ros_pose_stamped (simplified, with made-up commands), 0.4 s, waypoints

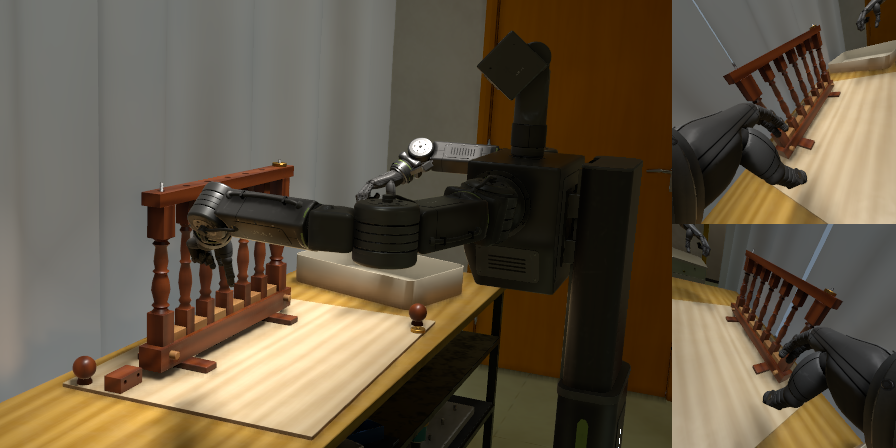R 493 -358 275, -1 40 -92, 78 58 24, 50, tips 12 8 105, 20 70 105, 5 70 105, -8 34 55, -18 33 50. L 492 362 272, -1 -39 -92, -77 59 -24, 58, tips 13 -4 105, 20 -74 106, 5 -74 105, -8 -34 56, -18 -33 50. Base. Camera -303 1683 658, 40 -90 -19, -91 -41 4
right_pose: {position: {x: 0.4926, y: -0.3583, z: 0.2751}, orientation: {x: -0.420, y: -0.885, z: -0.181, w: 0.089}}
right_gripper: {position: 0.0496}
right_thumb: {thumb_x: 0.0124, thumb_y: 0.0078, thumb_z: 0.1047}
right_index: {index_x: 0.0198, index_y: 0.0699, index_z: 0.1053}
right_middle: {middle_x: 0.0050, middle_y: 0.0703, middle_z: 0.1053}
right_ring: {ring_x: -0.0083, ring_y: 0.0341, ring_z: 0.0553}
right_little: {little_x: -0.0179, little_y: 0.0330, little_z: 0.0499}
left_pose: {position: {x: 0.4918, y: 0.3622, z: 0.2723}, orientation: {x: 0.418, y: -0.886, z: 0.177, w: 0.091}}
left_gripper: {position: 0.0577}
left_thumb: {thumb_x: 0.0129, thumb_y: -0.0041, thumb_z: 0.1045}
left_index: {index_x: 0.0201, index_y: -0.0743, index_z: 0.1055}
left_middle: {middle_x: 0.0049, middle_y: -0.0744, middle_z: 0.1052}
left_ring: {ring_x: -0.0083, ring_y: -0.0341, ring_z: 0.0555}
left_little: {little_x: -0.0180, little_y: -0.0329, little_z: 0.0497}
base: {forward: 0.0000, left: 0.0000, turn_left: 0.000}

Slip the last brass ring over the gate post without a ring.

right_pose: {position: {x: 0.4926, y: -0.3599, z: 0.2746}, orientation: {x: -0.420, y: -0.885, z: -0.182, w: 0.090}}
right_gripper: {position: 0.0502}
right_index: {index_x: 0.0198, index_y: 0.0701, index_z: 0.1053}
right_middle: {middle_x: 0.0050, middle_y: 0.0704, middle_z: 0.1053}
right_ring: {ring_x: -0.0083, ring_y: 0.0338, ring_z: 0.0549}
right_little: {little_x: -0.0174, little_y: 0.0333, little_z: 0.0484}
left_pose: {position: {x: 0.4922, y: 0.3611, z: 0.2725}, orientation: {x: 0.420, y: -0.886, z: 0.177, w: 0.088}}
left_thumb: {thumb_x: 0.0126, thumb_y: -0.0038, thumb_z: 0.1045}
left_index: {index_x: 0.0201, index_y: -0.0741, index_z: 0.1056}
left_middle: {middle_x: 0.0049, middle_y: -0.0737, middle_z: 0.1053}
left_ring: {ring_x: -0.0083, ring_y: -0.0341, ring_z: 0.0547}
left_little: {little_x: -0.0183, little_y: -0.0328, little_z: 0.0482}
base: {forward: 0.0038, left: -0.0321, turn_left: -0.150}
